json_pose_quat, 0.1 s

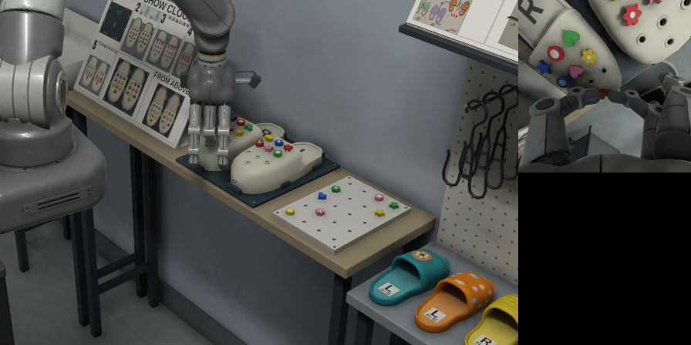R 516 173 61, 0 0 -100, -58 -82 0, 10, tips 0 -18 157, 30 99 174, 0 15 159, -30 99 174. Camera -350 -1234 941, 50 71 -50, 83 -56 4
{"arm": {"position": [0.516, 0.173, 0.061], "rotation": [0.001, 0.953, -0.303, 0.001], "gripper": 0.010, "thumb": [0.000, -0.018, 0.157], "index": [0.030, 0.099, 0.174], "middle": [0.000, 0.015, 0.159], "ring": [-0.030, 0.099, 0.174]}}

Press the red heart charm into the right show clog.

{"arm": {"position": [0.516, 0.173, 0.051], "rotation": [0.002, 0.953, -0.303, 0.000], "gripper": 0.000, "thumb": [0.000, -0.010, 0.154], "index": [0.030, 0.096, 0.176], "middle": [0.000, 0.002, 0.154], "ring": [-0.030, 0.096, 0.176]}}
